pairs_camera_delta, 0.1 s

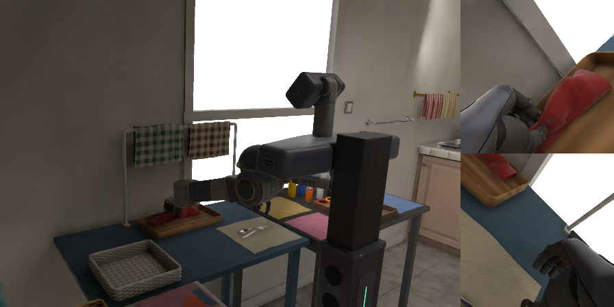R 151 278 1796, -5 97 23, -73 -19 65, 48, tips 15 16 124, 21 78 126, 4 78 125, -13 78 121, -27 80 109. L -259 292 1758, -17 84 51, 37 54 -76, 0, tips 18 -43 122, 21 -60 126, 4 -57 125, -13 -55 121, -28 -55 109. Base. Camera 706, 4 -98 -22

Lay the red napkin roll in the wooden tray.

R: grip=+1 thumb thumb_x=+0 thumb_y=+0 thumb_z=+0 index index_x=+0 index_y=-1 index_z=+0 middle middle_x=+0 middle_y=+0 middle_z=+0 ring ring_x=+0 ring_y=+0 ring_z=+0 little little_x=+0 little_y=-1 little_z=+0 | L: grip=+16 thumb thumb_x=-3 thumb_y=+14 thumb_z=+2 index index_x=+0 index_y=-3 index_z=-1 middle middle_x=+0 middle_y=-7 middle_z=+0 ring ring_x=+0 ring_y=-7 ring_z=+1 little little_x=+0 little_y=-7 little_z=+0
